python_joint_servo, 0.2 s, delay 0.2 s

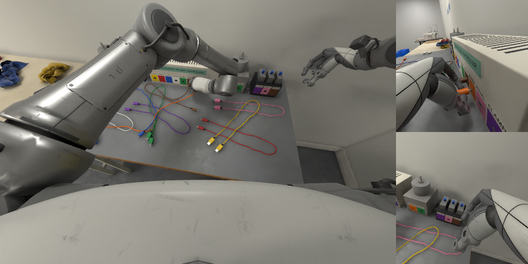R joints 9 75 13 115 -107 76 -133, 524 -395 1051, 9 33 -94, 97 -26 0, 13, tips 16 30 122, 18 71 124, 7 47 80, -11 43 72. L joints 98 2 -119 59 -109 90 -9, 689 1 856, 55 14 -82, -14 -96 -26, 3, tips 18 -37 122, 19 -64 123, 7 -48 67, -11 -47 60. Torso joints 711. Base. Head 0 62. Camera 120 -4 1391, 47 0 -88, 0 -100 0
right.servo_j([0.152, 1.306, 0.224, 2.011, -1.860, 1.320, -2.329])
right.gripper.move(0.013)
right.move_thumb(0.016, 0.030, 0.122)
right.move_index(0.018, 0.071, 0.124)
right.move_middle(0.007, 0.047, 0.080)
right.move_ring(-0.011, 0.043, 0.072)
left.servo_j([1.705, 0.031, -2.069, 1.030, -1.902, 1.577, -0.163])
left.gripper.move(0.003)
left.move_thumb(0.018, -0.037, 0.122)
left.move_index(0.019, -0.064, 0.123)
left.move_middle(0.007, -0.048, 0.067)
left.move_ring(-0.011, -0.047, 0.060)
torso.move(0.711)
base.move(0.000, 0.000, 0.000)
head.move(-0.001, 1.081)

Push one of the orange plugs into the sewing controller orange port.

right.servo_j([0.154, 1.306, 0.222, 2.010, -1.861, 1.320, -2.329])
right.move_thumb(0.016, 0.029, 0.122)
right.move_middle(0.007, 0.047, 0.081)
right.move_ring(-0.010, 0.043, 0.072)
left.servo_j([1.698, 0.033, -2.073, 1.019, -1.908, 1.569, -0.168])
left.gripper.move(0.000)
left.move_thumb(0.017, -0.043, 0.120)
left.move_index(0.020, -0.057, 0.121)
